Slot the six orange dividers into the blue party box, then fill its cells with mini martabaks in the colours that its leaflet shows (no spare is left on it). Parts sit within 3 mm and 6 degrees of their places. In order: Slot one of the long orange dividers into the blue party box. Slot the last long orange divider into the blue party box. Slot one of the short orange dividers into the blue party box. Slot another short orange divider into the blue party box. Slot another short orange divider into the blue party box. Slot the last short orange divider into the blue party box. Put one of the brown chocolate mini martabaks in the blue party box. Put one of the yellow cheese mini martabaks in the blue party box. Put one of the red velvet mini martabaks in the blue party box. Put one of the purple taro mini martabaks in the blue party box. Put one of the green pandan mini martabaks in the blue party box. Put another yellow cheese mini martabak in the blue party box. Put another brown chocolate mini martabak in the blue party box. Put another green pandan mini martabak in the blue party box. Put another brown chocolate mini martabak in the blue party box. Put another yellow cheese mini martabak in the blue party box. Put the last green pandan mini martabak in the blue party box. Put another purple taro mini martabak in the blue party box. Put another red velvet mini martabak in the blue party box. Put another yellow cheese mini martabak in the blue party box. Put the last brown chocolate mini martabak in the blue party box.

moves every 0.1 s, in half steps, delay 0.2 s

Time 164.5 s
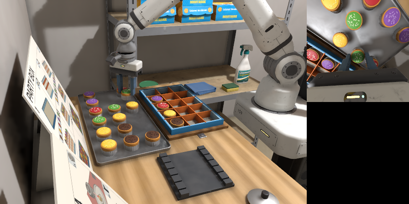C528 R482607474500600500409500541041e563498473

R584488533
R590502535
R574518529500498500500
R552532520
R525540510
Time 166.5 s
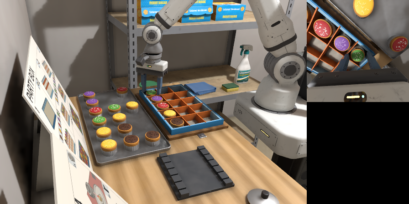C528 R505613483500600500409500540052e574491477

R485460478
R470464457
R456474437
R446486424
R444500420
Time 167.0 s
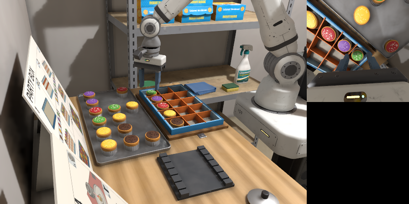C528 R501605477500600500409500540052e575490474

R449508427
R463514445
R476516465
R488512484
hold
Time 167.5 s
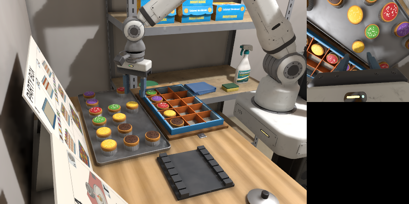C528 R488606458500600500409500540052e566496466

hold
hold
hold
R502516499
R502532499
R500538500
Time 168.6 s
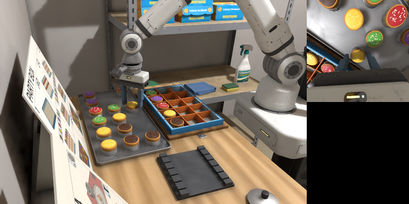C528 R488615457500600500409500540052e562499466

hold
R500500500500500500500
hold
hold
hold
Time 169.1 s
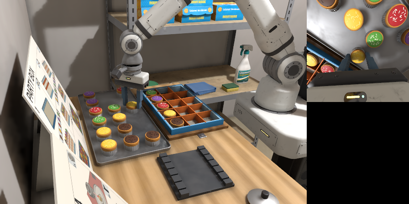C528 R488615457500600500409500541043e562500466

hold
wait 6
R500480500
R502458499
R507446497
R518448491
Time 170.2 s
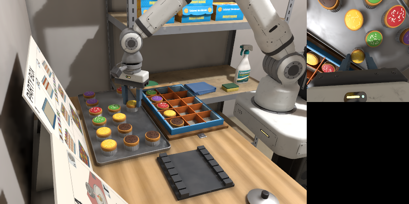C528 R488611457500600500409500541042e564498466

R548460479
R577474466
R597484456
R604490453
R607496451
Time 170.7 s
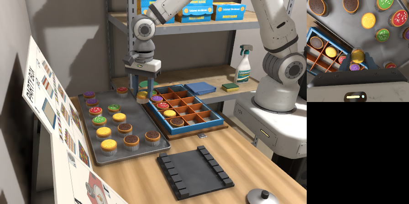C528 R503601451500600500409500541042e578489464

R607500451
R606506454
R603510455
R586518461
R563526470
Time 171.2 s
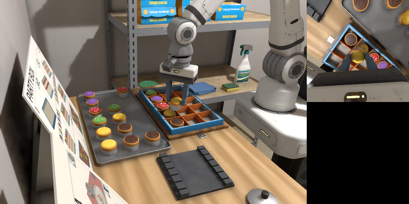C528 R531602438500600500409499541042e597482462

R534536484
R513540494
R502526499
hold
R500500500
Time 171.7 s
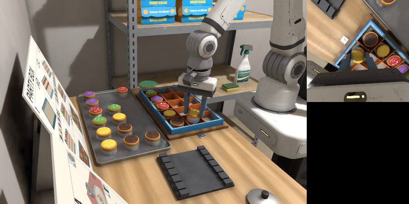C528 R540610434500600500409500541042e596482460

hold
hold
R500506500
R499514498
R499512498
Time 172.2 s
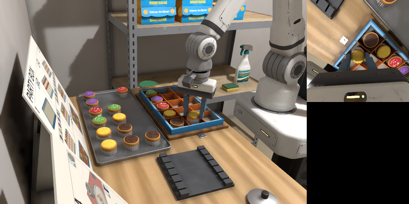C528 R540611434500600500409500541042e596482459

R500506500500500500511
R500500500
hold
hold
R500498500
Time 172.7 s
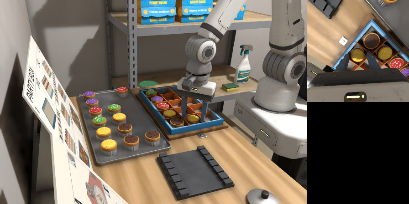C528 R539613434500600500409500541053e594483459

R500484500
R495470498
R480464485
R459466471
R439476456
R425484445
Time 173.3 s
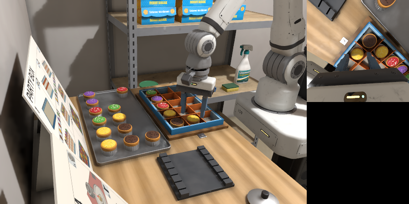C528 R535606431500600500409500541053e596482459

R420492439
R420498439
R422506444
R429512448
R448514461
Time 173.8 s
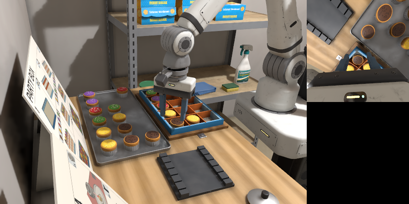C528 R517604417501600500409500541053e581490450

R466514474
R483508488
hold
hold
hold
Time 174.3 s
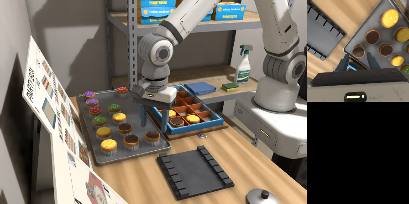C528 R506607409501600500409500541053e574495445

R499518503
R498532505
R497538504
R499530503
R500518500
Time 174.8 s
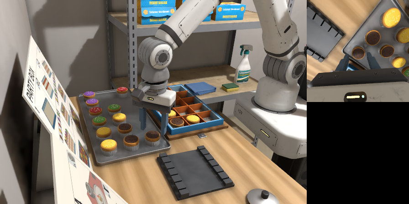C528 R506611410500600500409500541053e572497445

hold
R500500500
R500500500500500500489
hold
hold
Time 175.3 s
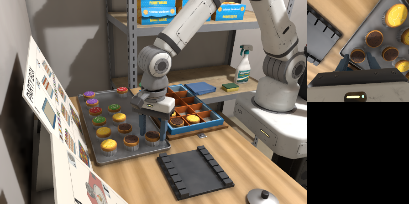C528 R506615410500600500409500541053e570498444

hold
hold
hold
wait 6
R500482500
R501464502
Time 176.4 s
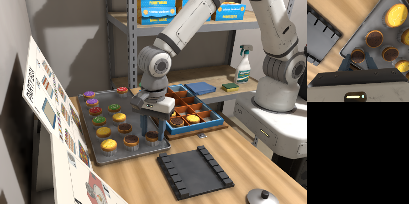C528 R506615410500600500409500541042e570498444

R504450503
R509448509
R523458529
R540472552
R553482570
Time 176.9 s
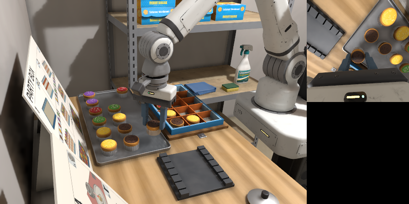C528 R508604412500600500409500541042e577493448

R561488582
R565496584
R565502584
R564506583
R559512578
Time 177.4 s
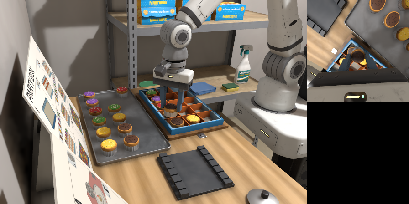C528 R525601435500600500409500541042e591484460

R547520562
R531528543
R515534522
R505536506
R500524500
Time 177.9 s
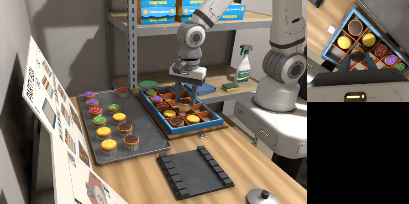C528 R534607448500600500409500541042e597481465

hold
hold
hold
hold
R500508500
R500514500
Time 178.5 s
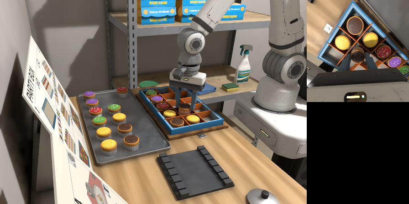C528 R534610448500600500409500541042e594482464

R500512500
R500504500498500501511
hold
hold
hold
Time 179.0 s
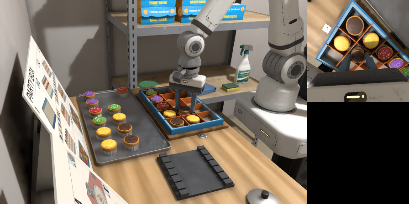C528 R534613448500600499409500541044e593483464

R500498500
R498484501
R492468502
R464464504
R431468504
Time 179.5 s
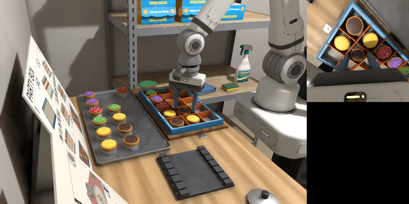C528 R534609448500600499409500541053e595482465

R405478505
R393484507
R386492508
R384496509
R386500508
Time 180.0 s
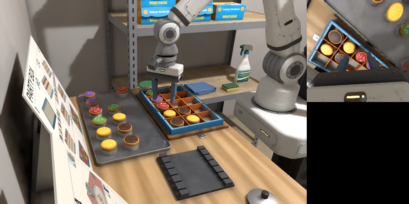C528 R509604449500600499409501541053e581487464

R386502508501500502500
R391508508
R397512507
R421514507
R446514503
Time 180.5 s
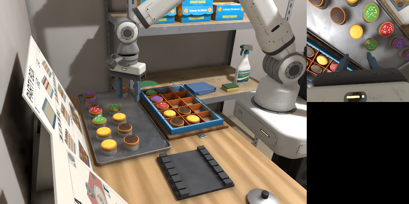C528 R480605451500600500409501541053e560501463

R474508501501500502500
hold
hold
hold
R500516500
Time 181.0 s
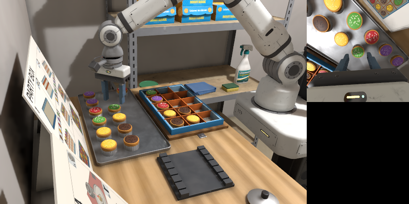C528 R473607452500600500409500541053e555506463

R497530499
R497536499
R500530500
R503518501
R500508500
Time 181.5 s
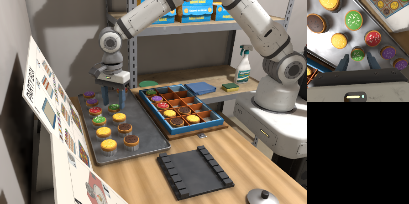C528 R472614451500600500409500541053e553508463

hold
hold
R500498500500500500489
hold
hold
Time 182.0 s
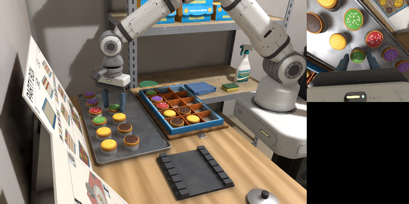C528 R472615451500600500409500541050e552509463

R503500501500500500496
hold
hold
hold
hold
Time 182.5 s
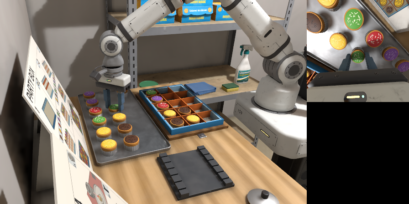C528 R473614452500600500409500541041e552508463

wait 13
R500480500
R503458501
R510446502
R521450503
R553460508
R584472513
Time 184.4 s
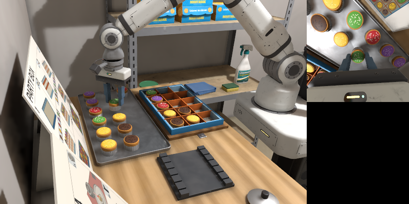C528 R474606452500600500409500541041e557504463

R606484518
R613492519
R618496519
R618500519
R615506518
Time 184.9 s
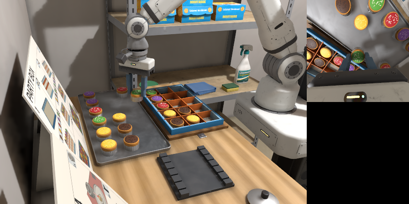C528 R498601456499600500409499541041e578489466

R611510518
R594518515
R571526510
R538536506
R512538503
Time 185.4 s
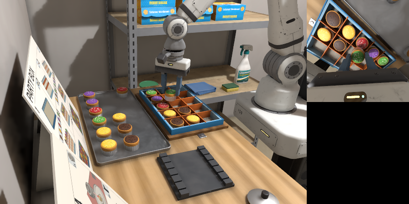C528 R528605461499600500409499541041e595482469

R500526500
hold
R500500500
hold
hold
